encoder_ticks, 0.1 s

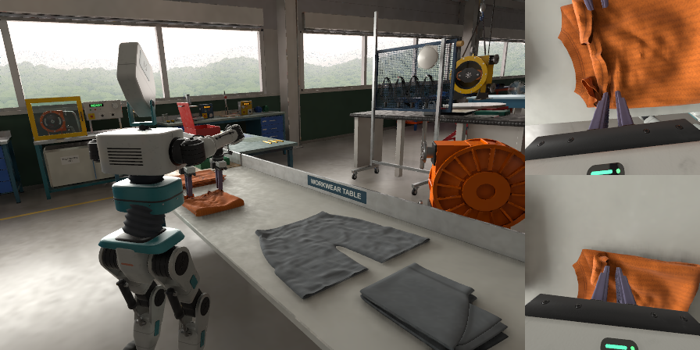R joints 96 11 -113 63 -74 68 -93, 579 -61 867, 6 7 -100, -62 -78 -10, 15. L joints 87 19 -97 99 81 -86 41, 436 55 867, 6 7 -100, -63 -77 -10, 15. Torso joints 360. Base. Camera -1092 -956 1417, 91 34 -25, 33 -94 -5
3136,2173,759,2763,1202,2817,993,15,3036,2269,943,3173,2974,1070,2516,15,360,0,0,2048

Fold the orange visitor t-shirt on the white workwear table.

3145,2223,739,2844,1189,2755,1019,10,3042,2231,914,3176,2955,1067,2560,10,359,0,0,2048
